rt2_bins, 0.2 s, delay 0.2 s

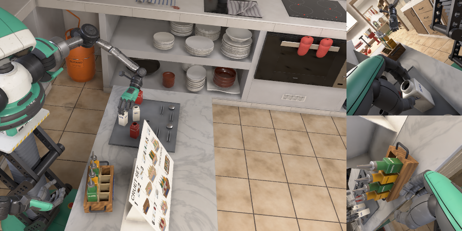R 322 -194 139, -2 100 -7, 68 -4 -74, 30, tips 15 24 125, 21 70 125, 4 69 125, -12 70 122, -28 72 109. L 339 370 93, -2 -34 -94, 5 94 -34, 32, tips 15 -20 125, 24 -67 126, 7 -66 126, -10 -40 66, -21 -39 60. Base. Camera 917 -818 1232, -19 73 -66, 94 32 9

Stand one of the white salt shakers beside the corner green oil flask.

0 128 128 128 128 128 128 175 128 128 128 128 128 128 128 128 128 128 128 128 128 128 128 128 128 128 128 128 128 218 128 123 126 128 130 127 128 131 127 128 128 127 128 127 127 128 128 128
